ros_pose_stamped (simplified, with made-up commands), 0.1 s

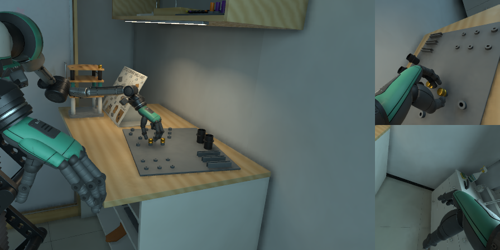R 401 -548 1035, 0 0 -100, 100 0 0, 96, tips 15 -12 123, 21 106 124, 4 106 125, -13 107 122, -28 104 102. L 537 294 845, 3 -1 -100, -92 39 -3, 29, tips 15 -26 124, 23 -70 125, 6 -70 125, -10 -40 65, -21 -39 59. Base. Camera 540 -1001 1303, 11 95 -29, 99 -9 8
right_pose: {position: {x: 0.4013, y: -0.5483, z: 1.0352}, orientation: {x: -0.707, y: -0.707, z: 0.000, w: 0.000}}
right_gripper: {position: 0.0960}
right_thumb: {thumb_x: 0.0150, thumb_y: -0.0120, thumb_z: 0.1231}
right_index: {index_x: 0.0211, index_y: 0.1056, index_z: 0.1242}
right_middle: {middle_x: 0.0040, middle_y: 0.1063, middle_z: 0.1253}
right_ring: {ring_x: -0.0125, ring_y: 0.1067, ring_z: 0.1216}
right_little: {little_x: -0.0281, little_y: 0.1044, little_z: 0.1022}
left_pose: {position: {x: 0.5374, y: 0.2938, z: 0.8452}, orientation: {x: -0.553, y: 0.833, z: -0.011, w: 0.011}}
left_gripper: {position: 0.0294}
left_thumb: {thumb_x: 0.0154, thumb_y: -0.0258, thumb_z: 0.1236}
left_index: {index_x: 0.0234, index_y: -0.0703, index_z: 0.1249}
left_middle: {middle_x: 0.0063, middle_y: -0.0701, middle_z: 0.1245}
left_ring: {ring_x: -0.0098, ring_y: -0.0404, ring_z: 0.0648}
left_little: {little_x: -0.0212, little_y: -0.0393, little_z: 0.0587}
base: {forward: 0.0000, left: 0.0000, turn_left: 0.000}

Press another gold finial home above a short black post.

right_pose: {position: {x: 0.4014, y: -0.5482, z: 1.0352}, orientation: {x: -0.707, y: -0.707, z: 0.000, w: 0.000}}
left_pose: {position: {x: 0.5372, y: 0.2938, z: 0.8395}, orientation: {x: -0.553, y: 0.833, z: -0.011, w: 0.012}}
left_gripper: {position: 0.0285}
left_thumb: {thumb_x: 0.0154, thumb_y: -0.0253, thumb_z: 0.1235}
left_index: {index_x: 0.0237, index_y: -0.0698, index_z: 0.1249}
left_ring: {ring_x: -0.0099, ring_y: -0.0400, ring_z: 0.0660}
left_little: {little_x: -0.0214, little_y: -0.0394, little_z: 0.0592}
base: {forward: 0.0001, left: -0.0002, turn_left: 0.000}
